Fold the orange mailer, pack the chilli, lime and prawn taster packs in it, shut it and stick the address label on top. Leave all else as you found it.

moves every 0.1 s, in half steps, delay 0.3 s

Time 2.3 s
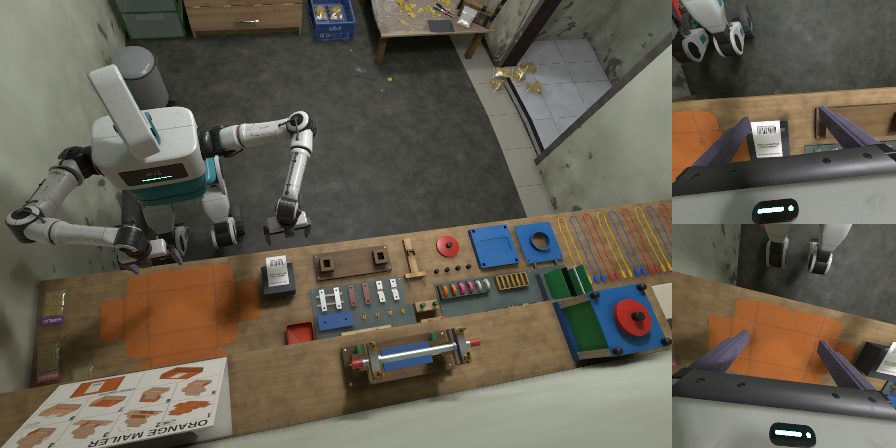C567 R384839346500600500597500525128e310782357 L490853380500600500597500525128e498783455

hold
B500500502
B500500508
B500500515
B500500523
L502500501 B500500531
R502500501 B500500538
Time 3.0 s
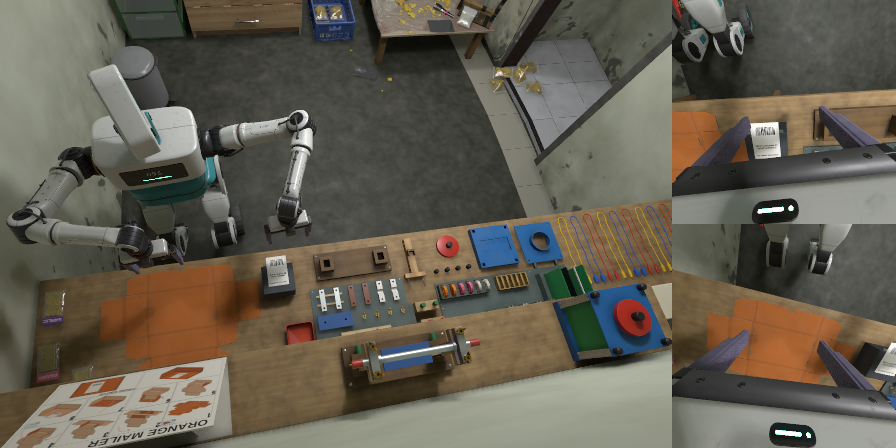C567 R386839346500600500596500527128e311782356 L491853382500600500596500527128e498783456

B500500544
B500500551
L499500502 B500500557
B500500562
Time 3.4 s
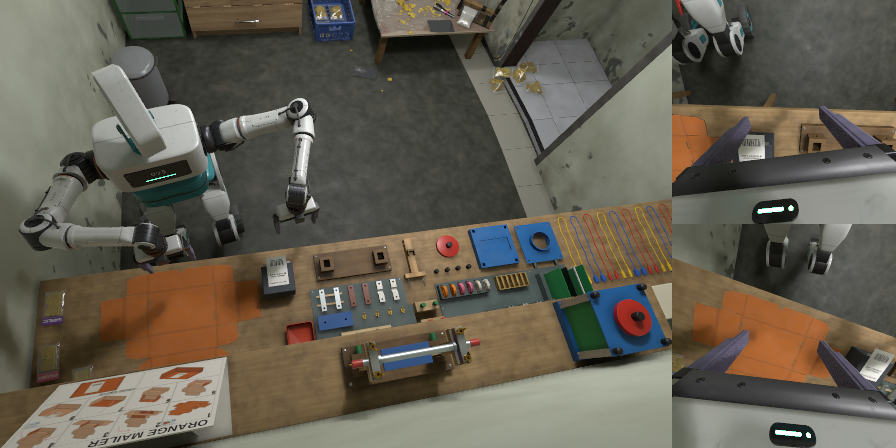C567 R397839349500600500593500537128e321782352 L498853395500600500593500537128e497783468

R502500501 B500500566
B500500570
L502500501 B500500574
B500500577
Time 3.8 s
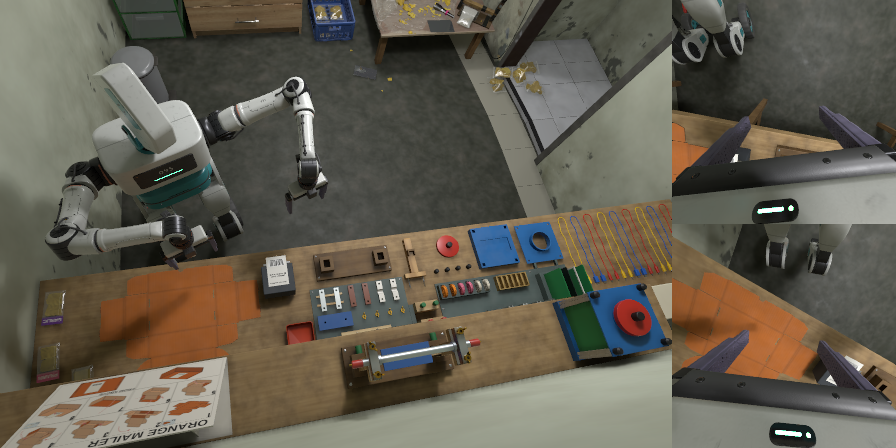C567 R415839356500600500585500553128e339782345 L506853420500600500585500553128e493783491

L499500502 B500500579
B500500581
B500500582
B500500581
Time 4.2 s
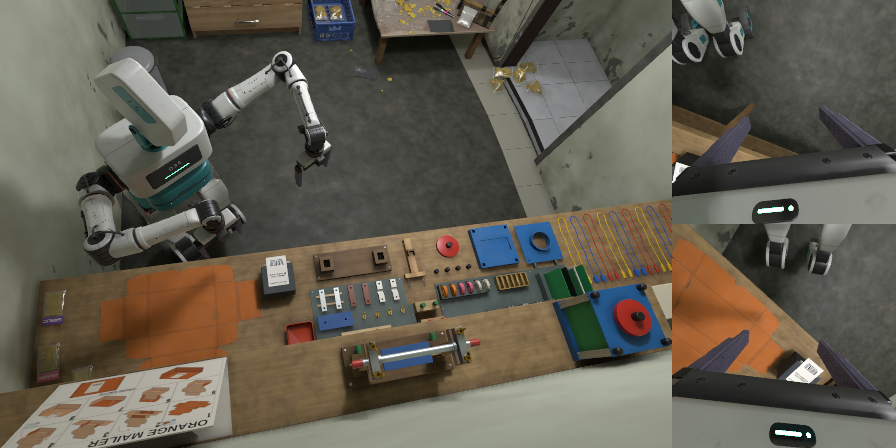C567 R437839370500600500570500571128e365782342 L510853454500600500570500571128e481783519

L500500500 B500500580
B500500579
B500500577
B500500574
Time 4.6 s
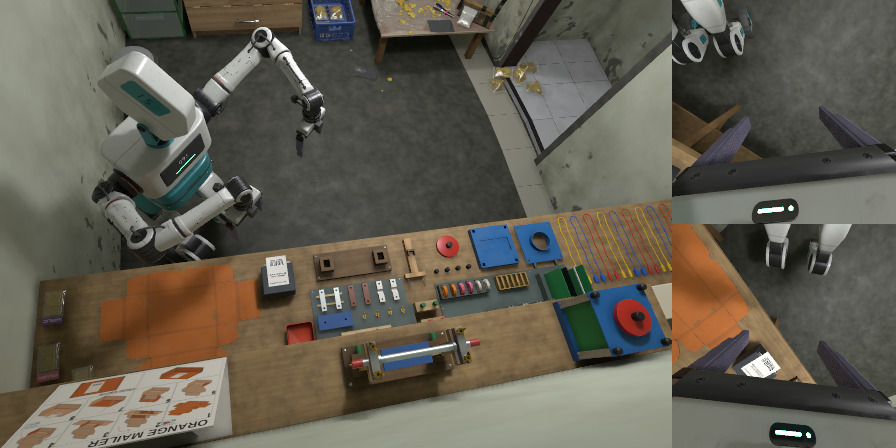C567 R456839391500600500550500586128e393782346 L506853490500600500550500587128e461783546

B500500570
B500500565
B500500561
L501500498 B500500556
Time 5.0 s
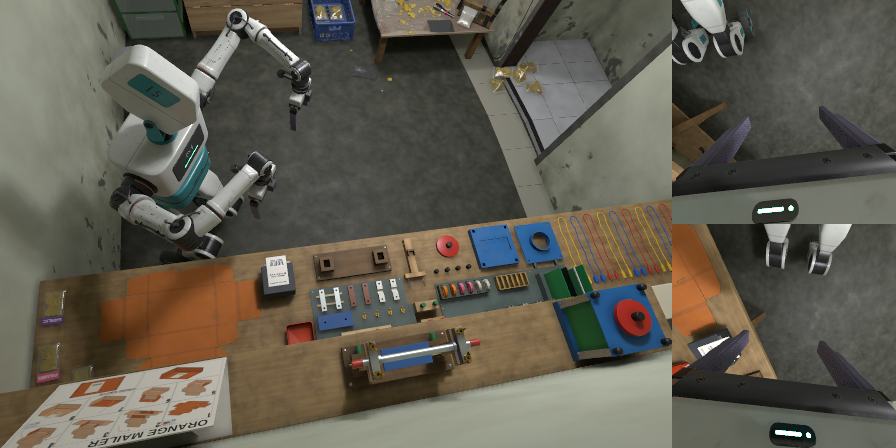C567 R468839414500600500529500596128e418782355 L493853522500600500528500596128e437783566

B500500550
B500500543
R501500498 B500500536
B500500529
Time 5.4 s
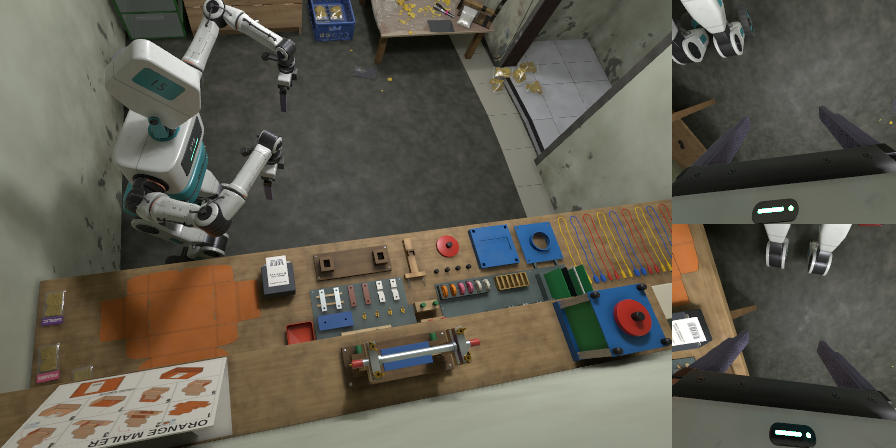C567 R474839433500600500511500599128e436782367 L479853544500600500510500599128e414783577

R499500497 L501500498 B500500522
B500500514
L501500498 B500500507
hold
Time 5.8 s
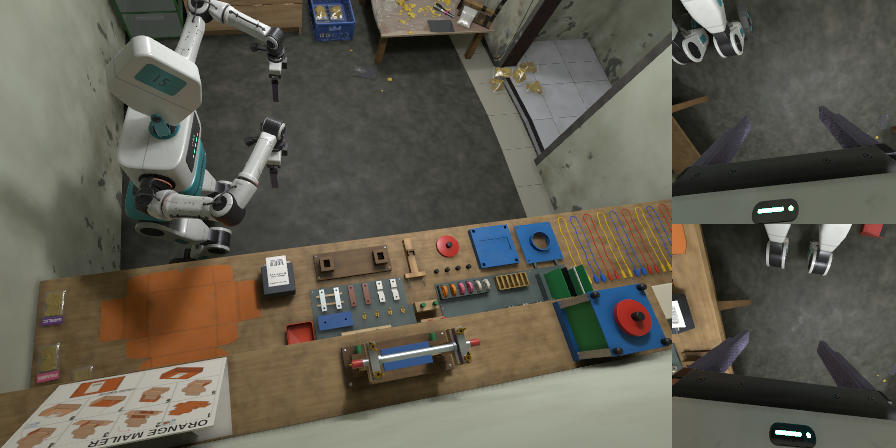C567 R476839445500600500499500600128e447782377 L468853556500600500499500600128e398783583

hold
hold
hold
L503502499498498499500
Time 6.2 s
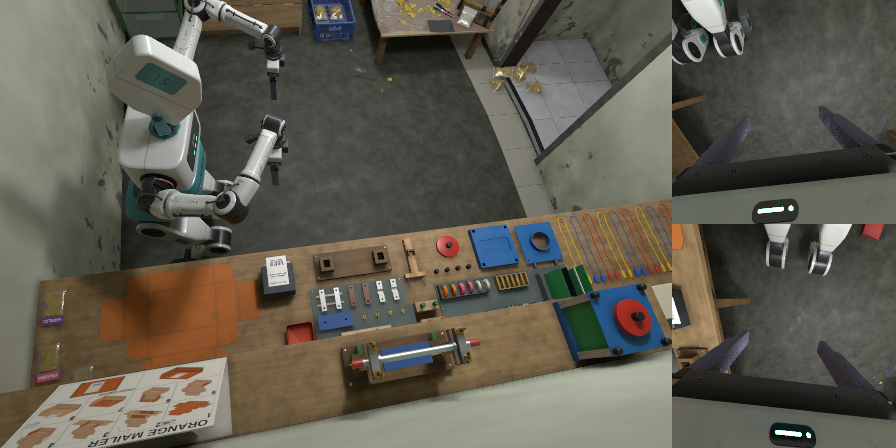C567 R476839446500600500498500600128e448782377 L467853557500600500498500600128e396783583

L505506496496496495500
L508508493493494492500
L511510492490492490500e484512509
L516512488484490487500e480516512
L518514483481486485500e478526515
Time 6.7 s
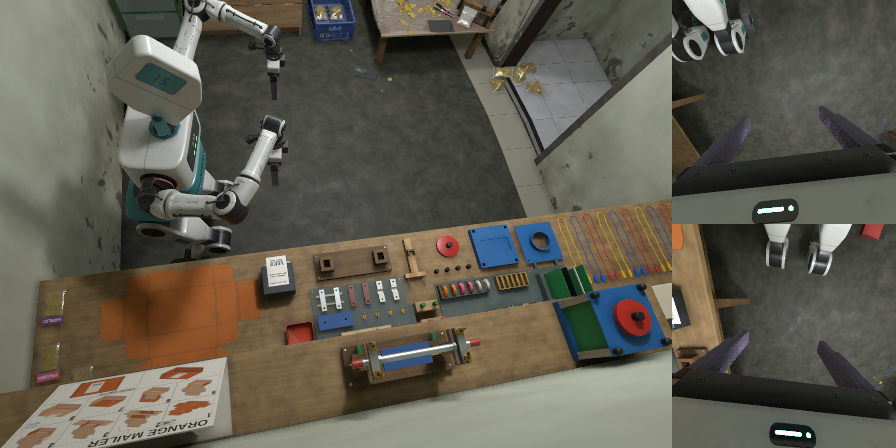C567 R476839446500600500498500600128e448782377 L468854557502600498496502600128e396784583

L522516480479484484500e475530516
L528514474476482481500e475534516
L531510467471482478500e473542517
L533508459467480478500e473548517
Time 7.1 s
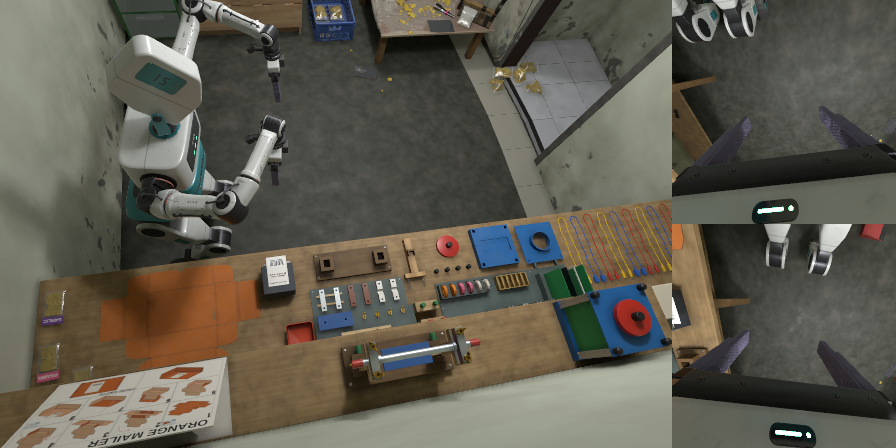C567 R476839446500600500498500600128e448782377 L471857553513598486488515598128e391790587

L538502450462478477500e475556516
L544492444459478476500e476562515
L547484441455478474500e477570513
L552472437452478472500e482574508
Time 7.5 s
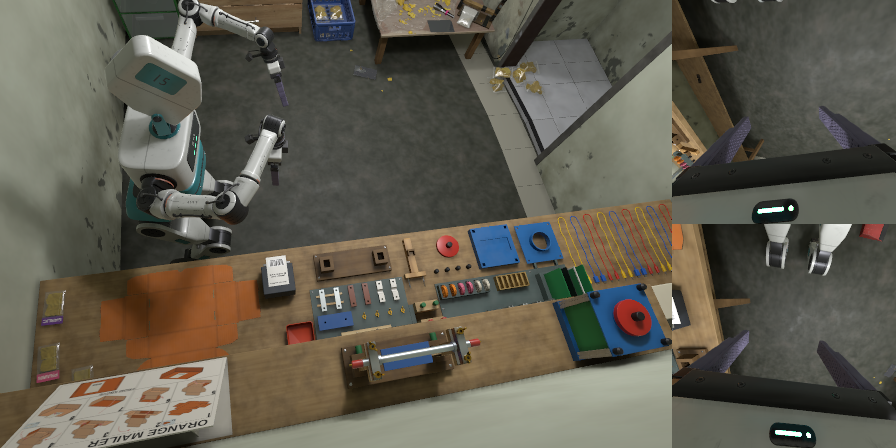C567 R476839446500600500498500600128e448782377 L479859545532589468478540589128e385800590

L556458437452480467500e485578503
Re500502500 L562442444454480464500e496584500
L571426456460482456500e506586494
L577414471470484445500e517580489
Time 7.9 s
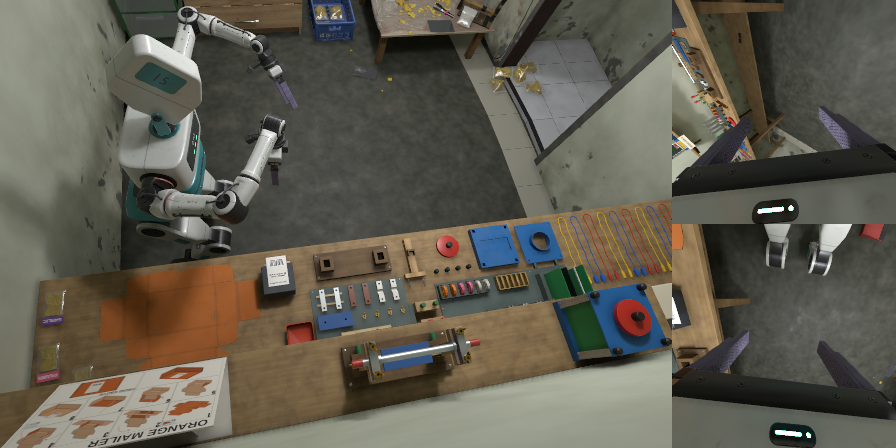C567 R476839446500600500498500600128e448782377 L488856534553569450476569568128e382811592

L579406492488486437500e525568486
L571402506507486431500e530552487
L560402514522486430500e534536487
L547404514531486430500e534528487
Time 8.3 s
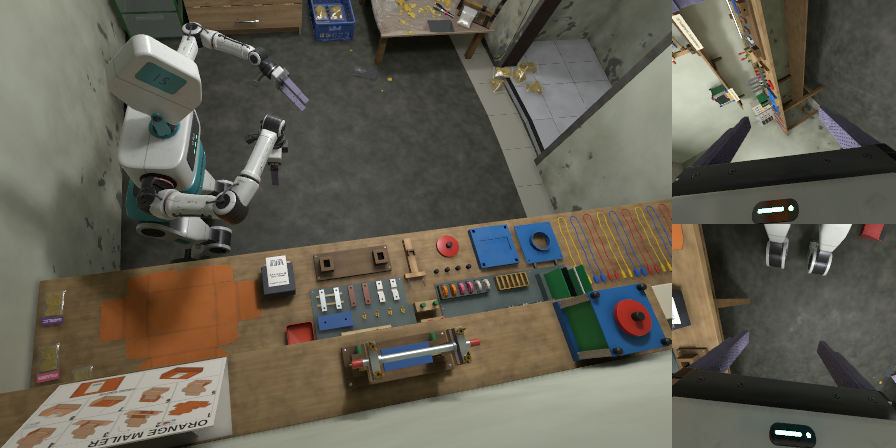C567 R476839446500600500498500600128e448782377 L505838523579525444501591541128e384832590

L534406505537486431500e536518488
L522408493541488431500e539514487
L510408478546490431500e542514484
L498414461548492432500e545510483
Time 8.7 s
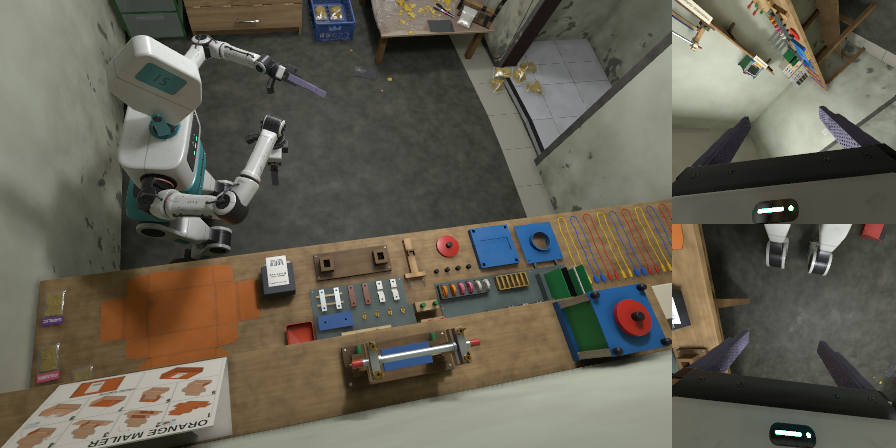C567 R476839446500600500498500600128e448782377 L518816525587488453541571558128e392838587

L485420444548494431500
L473432427549498429500
L463444412551500430500
L454460403553504431500
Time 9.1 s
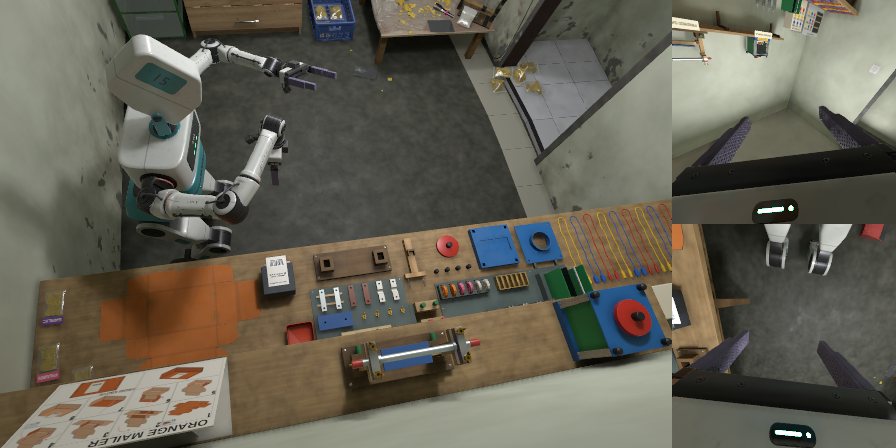C567 R476839446500600500498500600128e448782377 L519796518577461449561518577128e402840584

L449480396555506432500e546486482
L447500392556508434500e547484480
L446520394557510435500e544476481
L449538400559512436500e542470481
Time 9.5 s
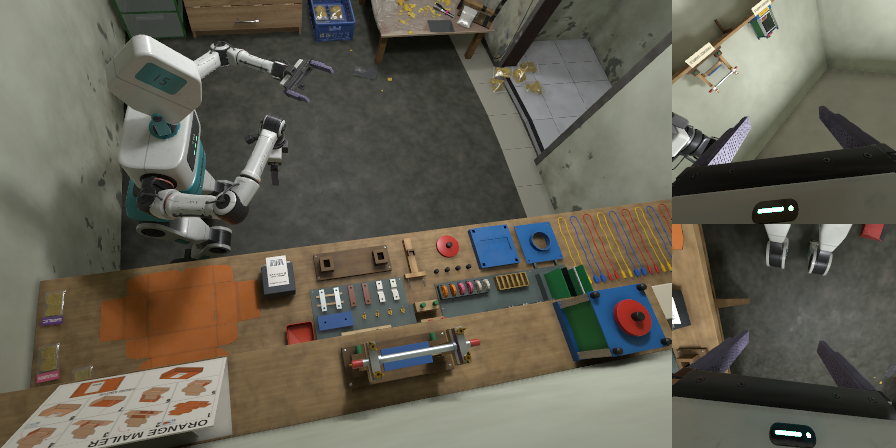C567 R476839446500600500498500600128e448782377 L511785501554450432556462573128e411838581

L455556410562512440500e540468481
L463572421562514443500e537464481
L470584437562514444500e535460480
L482592454561514449500
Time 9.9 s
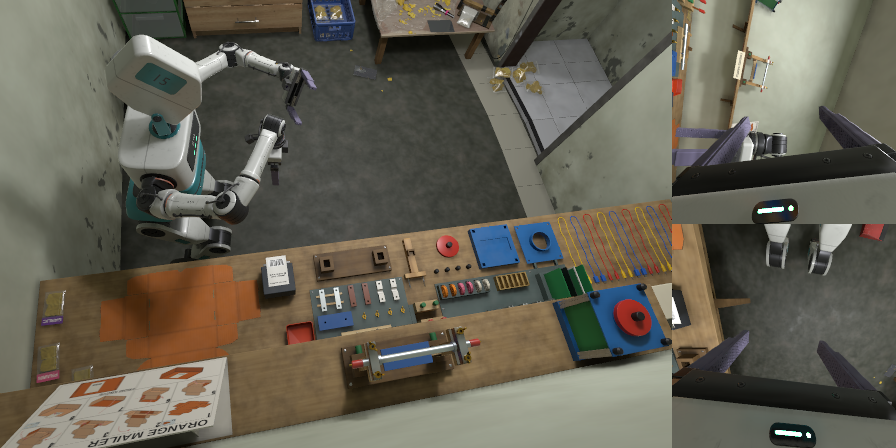C567 R476839446500600500498500600128e448782377 L500789478526465410528413542128e421833577

L495594472562514452500
L506594489561514453500
L514590508561512458500
L522582523558510463500
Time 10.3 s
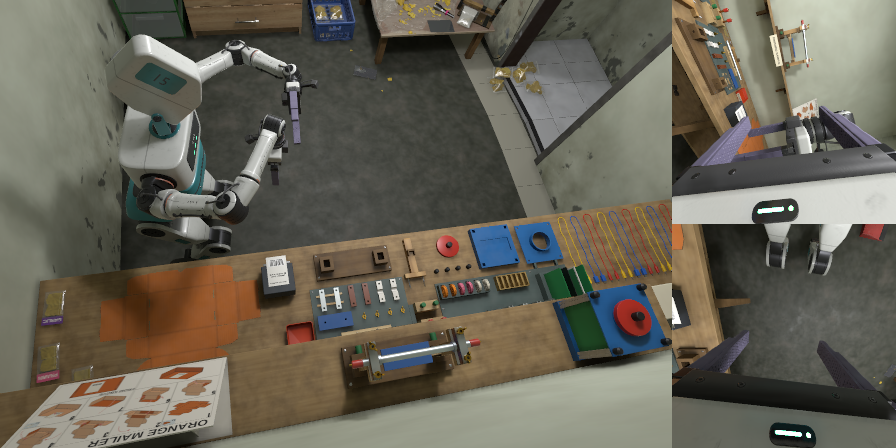C567 R476839446500600500498500600128e448782377 L493810462507510401484402489128e430823571

L529570534556508467500
L535562544555506468500
L536550551552506471500
L540538557547504475500
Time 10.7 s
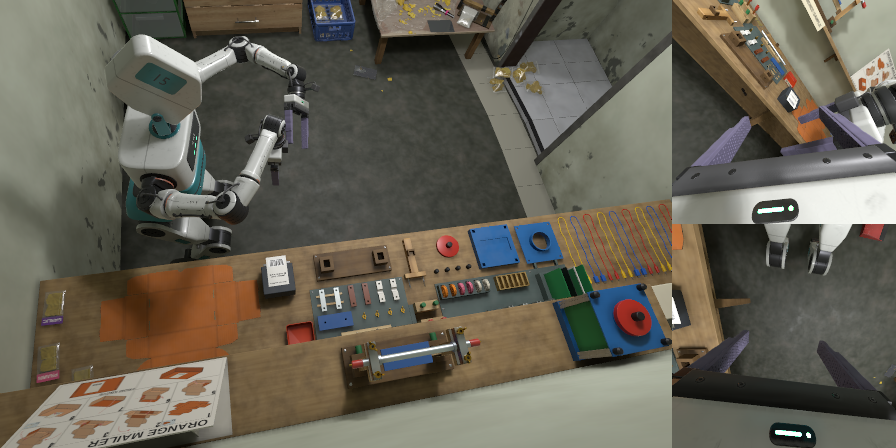C567 R476839446500600500498500600128e448782377 L496827464507546412456422456128e434816568

L539526559544502478500
L537518558540502481500
L533510554536500483500
L528504549533500486500
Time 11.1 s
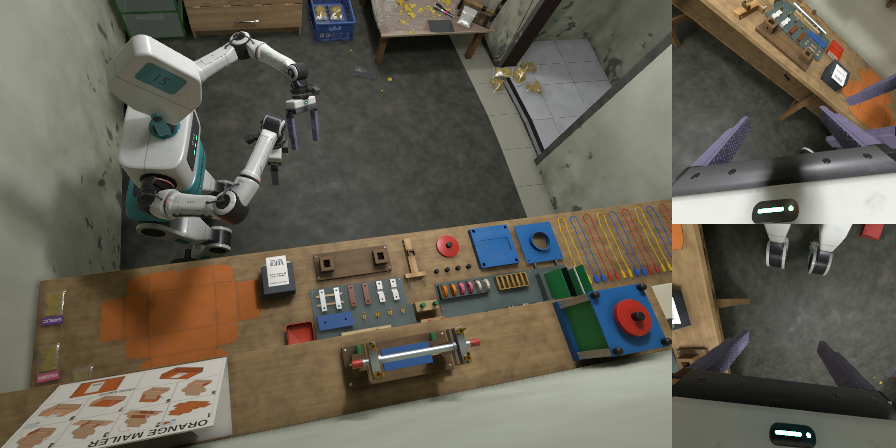C567 R476839446500600500498500600128e448782377 L504838475517574435439456434128e436808565

L526500545529498488500
L520498538523498492500
L514496528517500493500
L510496519512500495500
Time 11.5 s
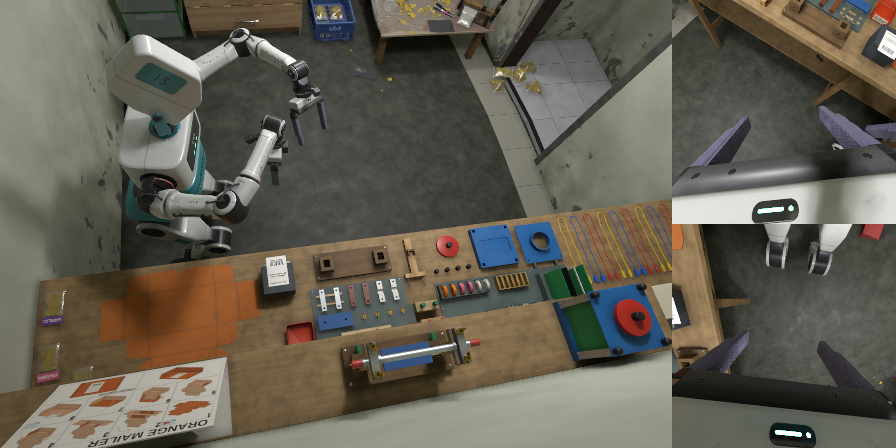C567 R476839446500600500498500600128e448782377 L511841487527587458435485426128e437802562

L507498513506498497500
hold
hold
hold
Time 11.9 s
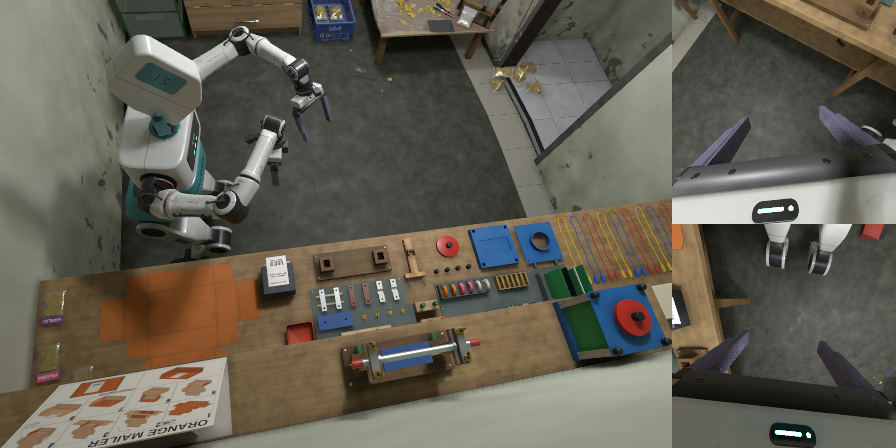C567 R476839446500600500498500600128e448782377 L515840494533590471435500424128e438798561

B502500498
B510500491
B522500479
L504502497 B535499468
R504502497 B545498458
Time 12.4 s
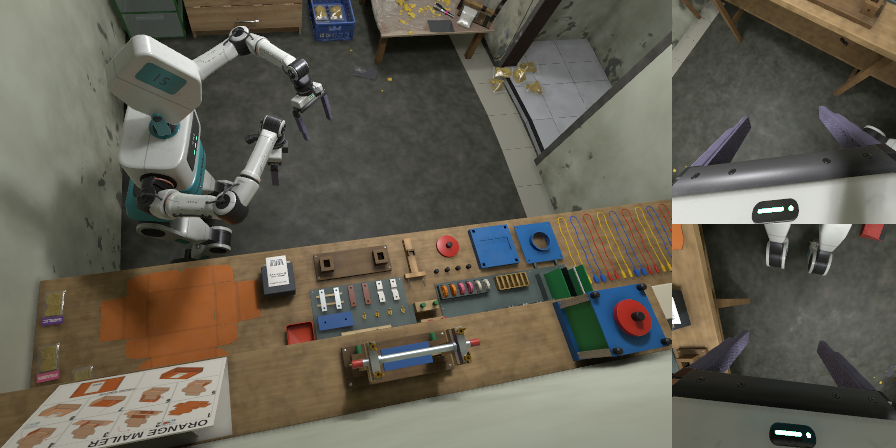C567 R476839446500600500498500600128e448782377 L515840494533590472435500424128e438798561

L502502496 B553497450
L502502496500502500500 B558497445
B561497442
B562497441
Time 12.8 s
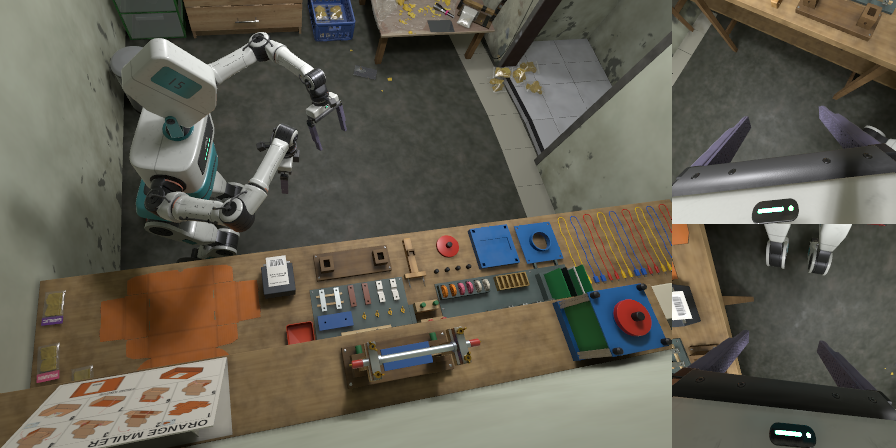C567 R491839433500600500509500600128e457782366 L536840477530590468427500431128e472798549

B561497442
B557497446
R498500499 B550497452
B541498461
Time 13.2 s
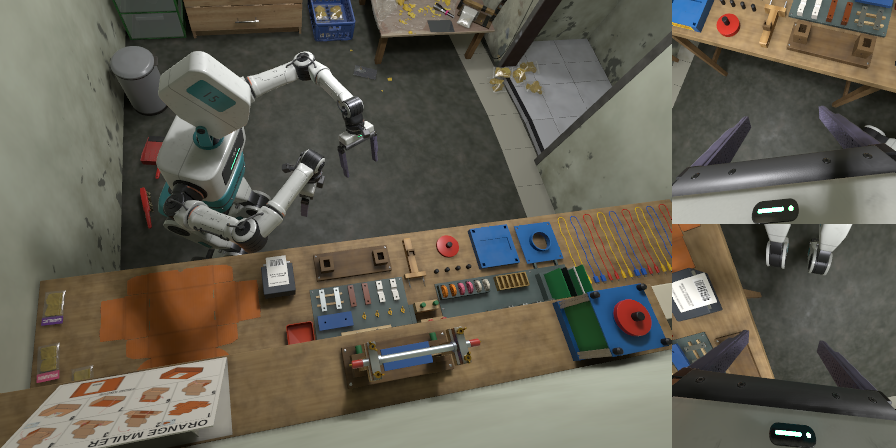C567 R513839409500600500527500596128e467782349 L565840444523590463416500446128e515799527

B530499471
L498498504 B519500481
R498498504 B507500492
R500498504 L500496504 B498500494
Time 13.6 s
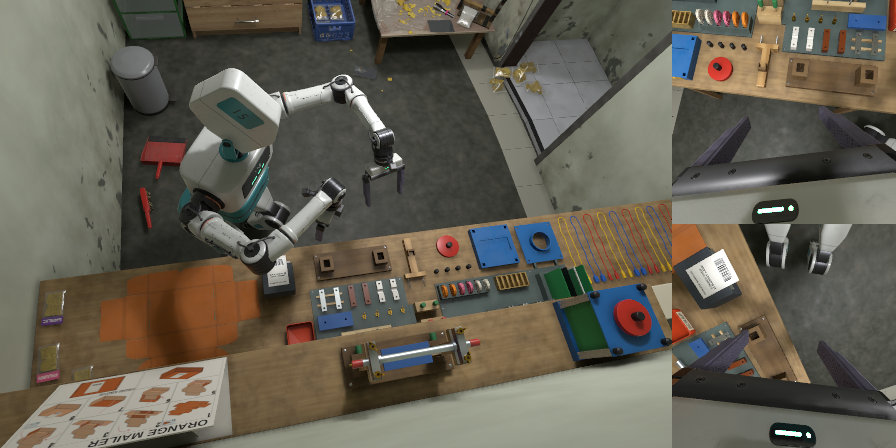C567 R526839388500600500540500592128e472782336 L582840415518590460409500459128e542799506

B493500488
B491500478
R499500497 L497502496 B488500468
R499500497 B485501459
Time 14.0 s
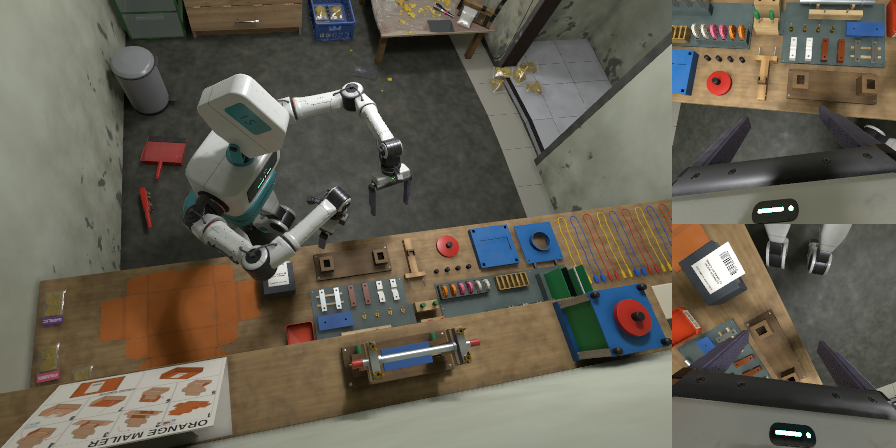C567 R527839384500600500543500590128e469782335 L584840410517590459408500462128e544799503

B481501451
R498500499 L501498498 B478501444
L499498497 B476501438
B474502432
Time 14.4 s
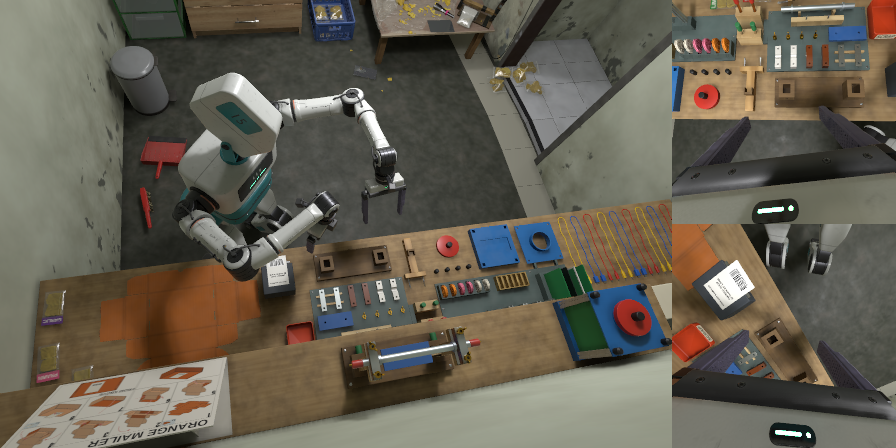C567 R517839378500600500551500586128e457782334 L576840398513590458405500470128e545799496

B472502428
L500500500 B470502425
B469502422
B469503421
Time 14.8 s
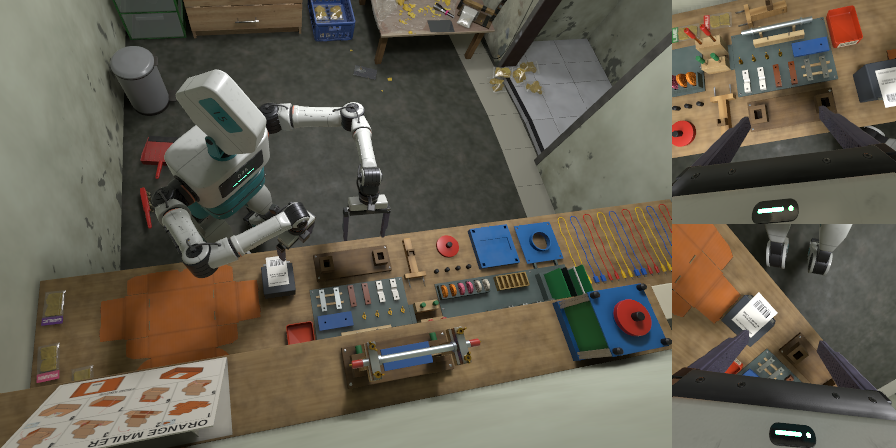C567 R494839368500600500566500575128e427782337 L556840377505590457401500489128e544798478

R500500500 B469503421
R500500500 B469502422
B470502424
B472502427
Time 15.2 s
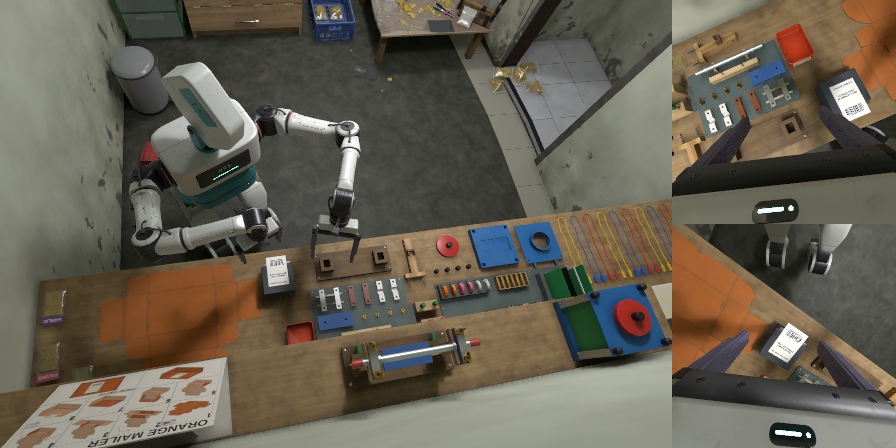C567 R464839363500600500582500557128e391782348 L526840356494590457401500513128e538799458

B474502432
B476501438
B478501444
L502500501 B480501450
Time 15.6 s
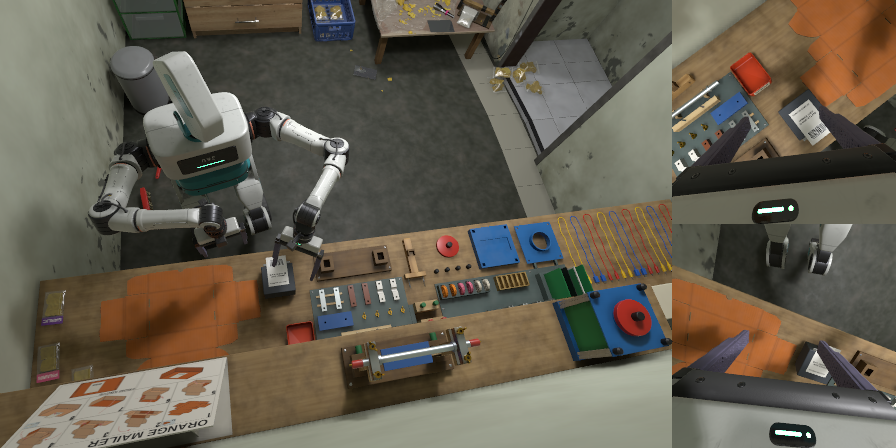C567 R433839365500600500593500536128e359782368 L492840344484590459407500536128e528798440

R503500499 B483501458
B487500467
B491500476
L503500499 B495500485
